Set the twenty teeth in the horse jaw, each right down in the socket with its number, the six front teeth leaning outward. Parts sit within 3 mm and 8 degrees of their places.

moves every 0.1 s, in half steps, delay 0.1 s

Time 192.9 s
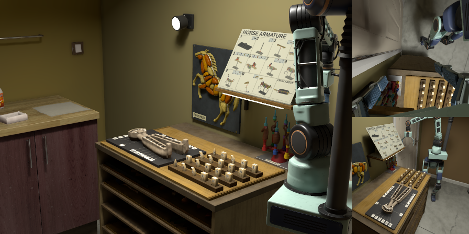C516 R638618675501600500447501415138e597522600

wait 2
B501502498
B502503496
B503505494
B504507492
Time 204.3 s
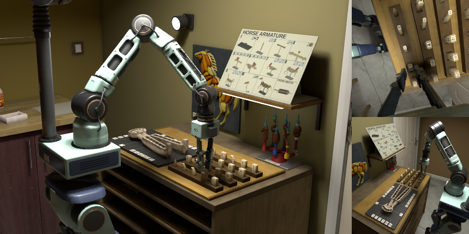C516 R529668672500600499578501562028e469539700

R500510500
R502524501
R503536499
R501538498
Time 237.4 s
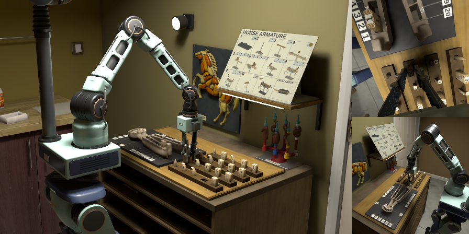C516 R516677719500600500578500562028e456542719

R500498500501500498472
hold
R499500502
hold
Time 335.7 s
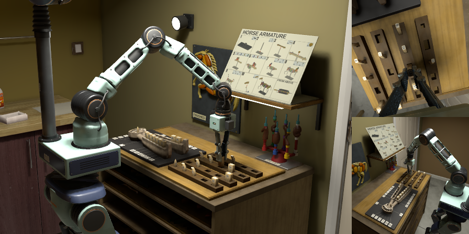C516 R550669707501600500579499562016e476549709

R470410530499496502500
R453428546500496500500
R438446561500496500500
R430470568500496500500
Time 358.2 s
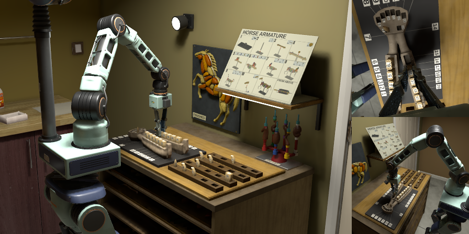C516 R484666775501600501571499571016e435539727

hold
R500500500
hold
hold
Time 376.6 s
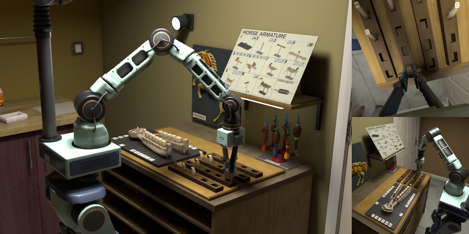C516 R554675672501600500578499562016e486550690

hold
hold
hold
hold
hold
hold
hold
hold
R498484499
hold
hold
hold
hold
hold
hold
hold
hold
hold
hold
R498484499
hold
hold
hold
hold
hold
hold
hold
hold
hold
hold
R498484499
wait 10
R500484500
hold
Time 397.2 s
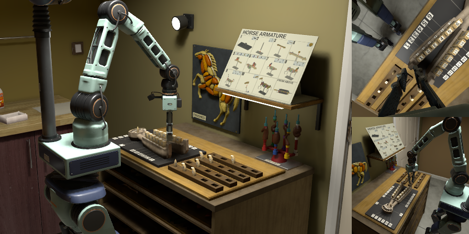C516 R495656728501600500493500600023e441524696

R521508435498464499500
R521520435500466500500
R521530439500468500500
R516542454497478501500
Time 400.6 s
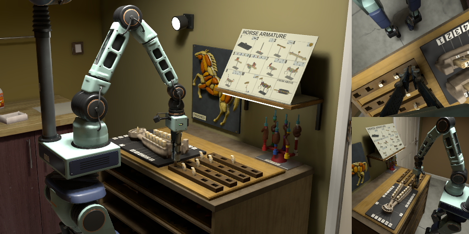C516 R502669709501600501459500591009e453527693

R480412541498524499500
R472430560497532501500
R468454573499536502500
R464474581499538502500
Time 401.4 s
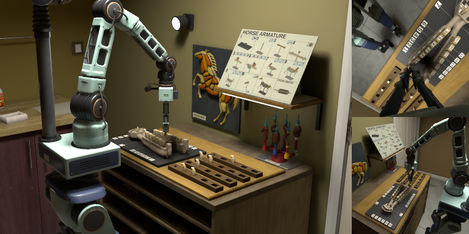C516 R491647733500600499499501600009e437522693

R460500585500538500500
R462500586500538500500
R462500586500538500500e487518549
R463502584502538501500e484520550
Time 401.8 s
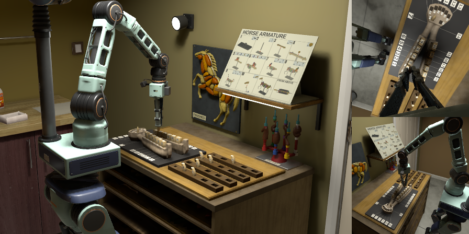C516 R481647755500600498531502595009e435525702

R461502583502536501500
R460500585500536500500
R460500585500538500500
R462504586500538500500
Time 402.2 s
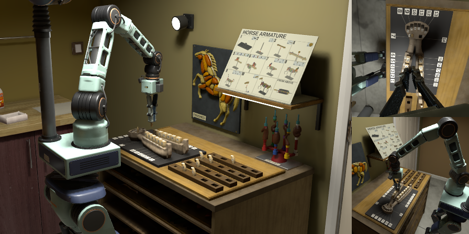C516 R473648773499600498556503583009e432530714

R462508586500536500500
R464520582500528500500
R468534569503518499500
R481548542503510499500
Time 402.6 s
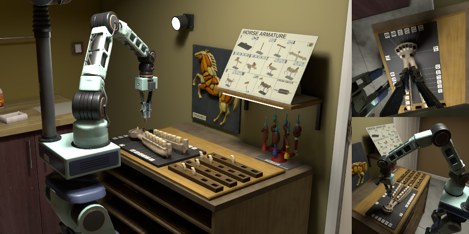C516 R464650792498600497575503566009e429538726

R494552517
R498540504
R500524500
R501510498
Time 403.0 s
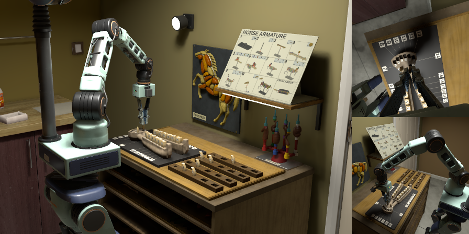C516 R462660798499600498578503562009e428544733

hold
hold
R500500500
hold
R500506500
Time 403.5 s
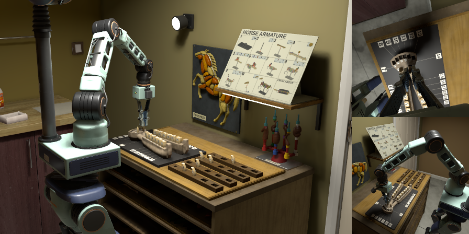C516 R462661798499600498578502562009e428544733

R500512500501500498500
R500520500
R500524500
R500524500
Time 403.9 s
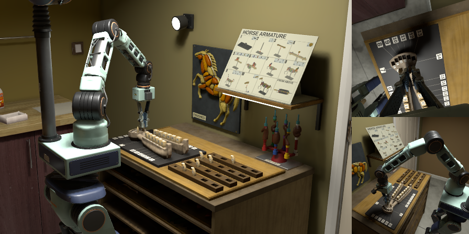C516 R462664798499600498578502562009e428545734

R500518500
R500510500
hold
hold
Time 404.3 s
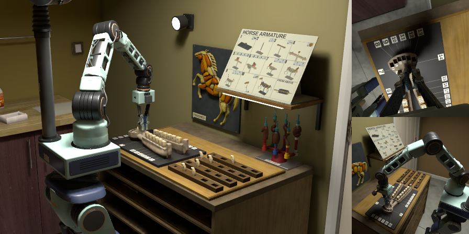C516 R462667798499600498578501562009e429546735

R502502501
hold
hold
hold
R500500500
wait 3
R500500500500500500513
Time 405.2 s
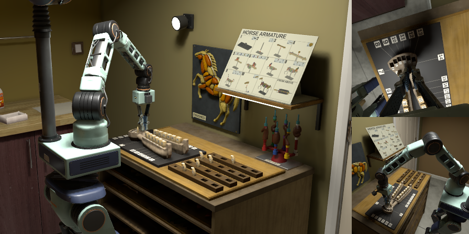C516 R462667798499600498578501562009e429546735

hold
hold
hold
hold
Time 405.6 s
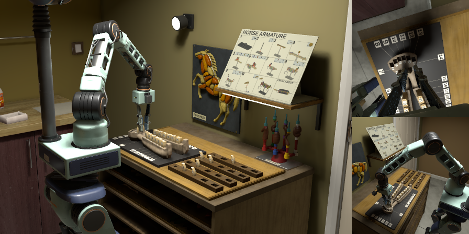C516 R462667798499600498578501562023e429546735

hold
R500490500
R501478498
R504464491
R510456480
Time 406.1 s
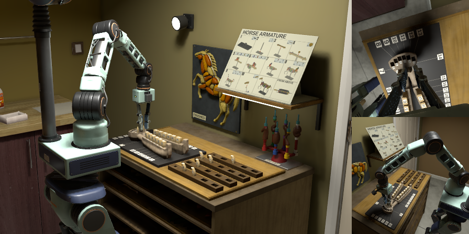C516 R462664798499600499578501562023e428545734

R523462453497492501500
R536476427493484501500
R539488421490476502500
R535494426488470501500
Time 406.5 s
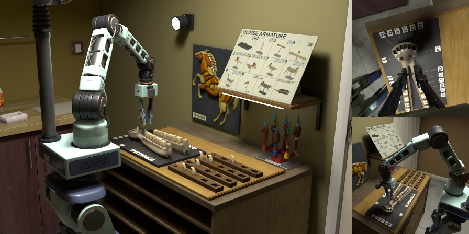C516 R466657790500600497575502566023e430539727

R533498429488466501500
R534498432487464503500
R534500432487464503500
R533500434488466501500
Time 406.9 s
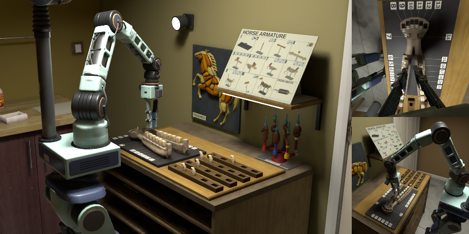C516 R474656772500599488555510583023e433535721

R533500434487466500500
R534500432487464500500
R533500434488466501500
R533498434488466501500
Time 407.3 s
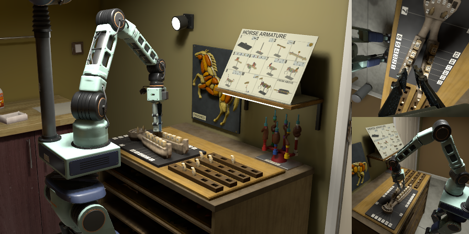C516 R482656757504598480531518593023e436533717

R534500432486466502500
R534500432486464502500
R534500432488464501500
R533498434488466501500
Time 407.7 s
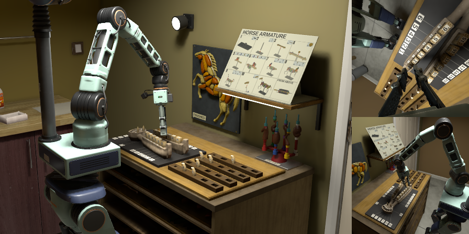C516 R489656742509596473505527596023e438530713

R533498434488466501500
R533500434488466501500
R534500432488466501500
R533500434488466501500
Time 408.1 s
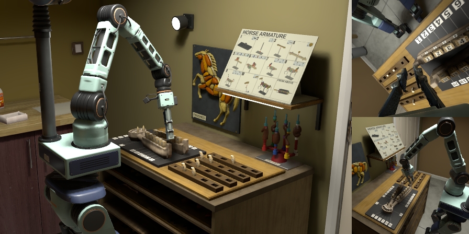C516 R496656727516593468480535592023e439528707

R533502434487464500500
R534508436488466501500
R533524434488470501500
R532538436491474500500
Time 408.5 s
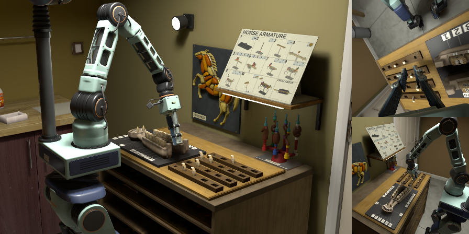C516 R502656714523591465459541581023e440526703

R522548455494482499500
R512550477496490500500
R504540493
R503524499
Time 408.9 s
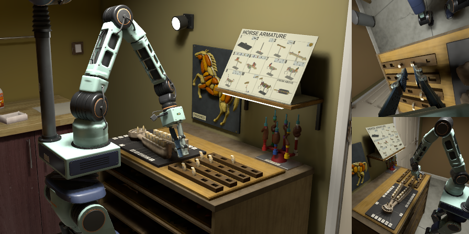C516 R508666702528589464445545570023e445530708

R500510500
hold
hold
hold
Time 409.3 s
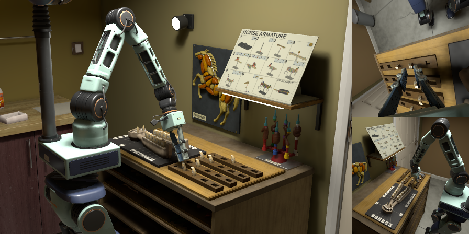C516 R508670702528589464445546570023e446532711

R504514496
R508526493
R509526491
R506520492503500499500
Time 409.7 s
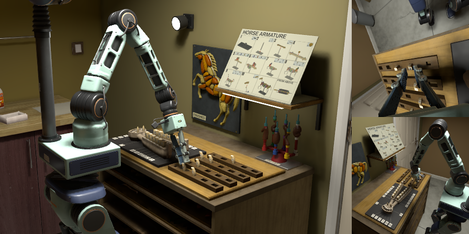C516 R510673701528589464445546570023e448534713

R503512495
hold
hold
R499500502500500500477
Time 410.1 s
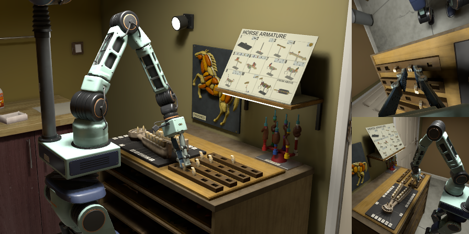C516 R510675700529589465445545570023e449535715

hold
hold
hold
hold
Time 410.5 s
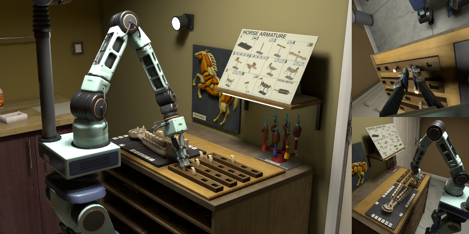C516 R510675700529589465445545570012e449535715

hold
hold
hold
R500486500
R500468500
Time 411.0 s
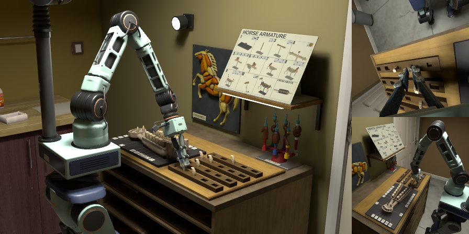C516 R510675700529589465445545570012e449535715

R499442502
R495422506
R486410520
R475412537
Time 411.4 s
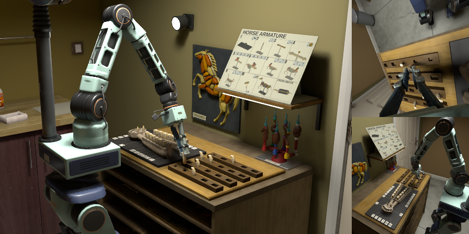C516 R509661701529589465445545570012e444528705

R463428557
R452448574
R447470585
R444488586
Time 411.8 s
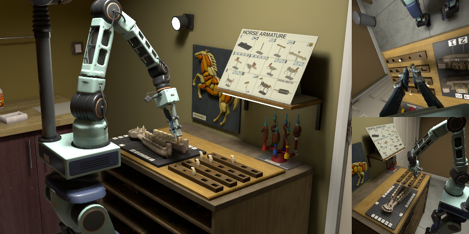C516 R501646715529589465445545570012e435523696

R443498588
R441502591500500500500
R441502591
R440502589
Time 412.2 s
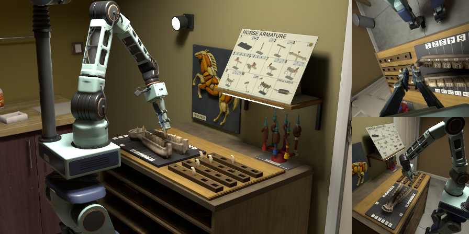C516 R488646735529589464445546570012e432525703

R441500587
R443500588
R443502588500500500500
R443502588
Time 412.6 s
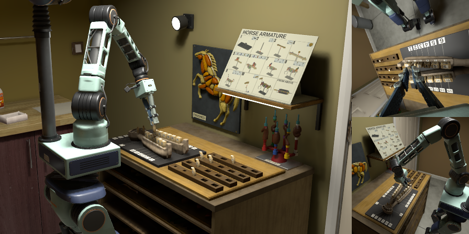C516 R475646754529589464446546570012e429529713

R442500590
R443500588
R443502588
R443502588
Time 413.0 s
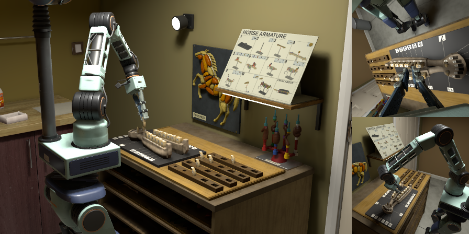C516 R462646774529589464446546570012e426536725

R443506588
R444510586
R452524574
R462536559
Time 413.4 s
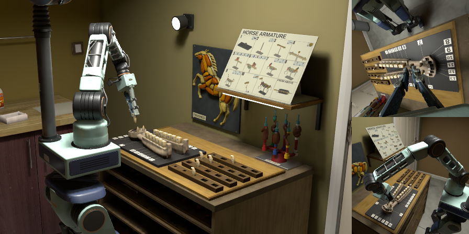C516 R450648793529589464446546570012e422548737

R477546533
R491550513
R501540503
R503524499
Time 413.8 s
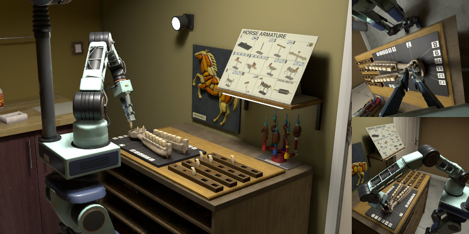C516 R446658800529589464446546570012e420558745

R501510498
hold
hold
R500504500
R499510497
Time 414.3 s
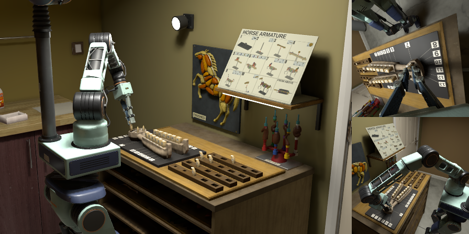C516 R446660800529589465445546570012e420559746

R499520497
R500524500
R500524500
R500518500
